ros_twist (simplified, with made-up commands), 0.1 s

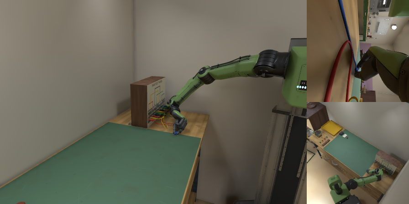R 254 -531 9, 82 15 -56, -7 99 15, 0, tips 11 38 124, 16 59 126, 6 44 69, -10 40 60. Base. Camera 1072 19 478, -72 -64 -28, -67 75 1

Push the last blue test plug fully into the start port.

twist: {linear: {x: 0.000, y: -0.001, z: 0.080}, angular: {x: 0.00, y: 0.00, z: 0.00}}
gripper: {position: 0.000}
thumb: {thumb_x: 0.000, thumb_y: 0.000, thumb_z: 0.000}
index: {index_x: 0.000, index_y: 0.000, index_z: 0.000}
middle: {middle_x: 0.000, middle_y: 0.001, middle_z: -0.012}
ring: {ring_x: 0.000, ring_y: 0.010, ring_z: -0.014}
cmd_vel: {linear: {x: 0.000, y: 0.000}, angular: {z: 0.00}}
